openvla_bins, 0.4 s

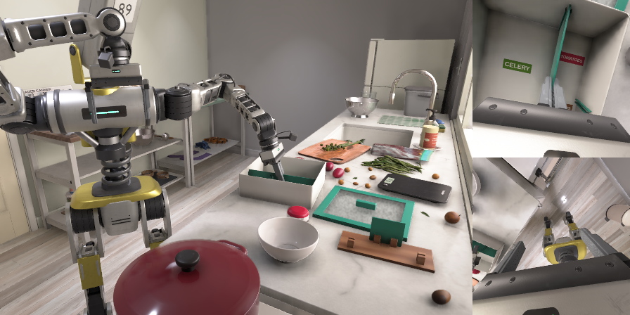R -279 -101 789, 1 95 33, -93 13 -34, 110. L 161 76 1151, 33 93 16, -41 30 -86, 2. Base. Camera 504, 0 -95 -33

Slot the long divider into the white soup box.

128 128 128 128 128 128 255 127 123 127 128 128 128 0 128 128 128
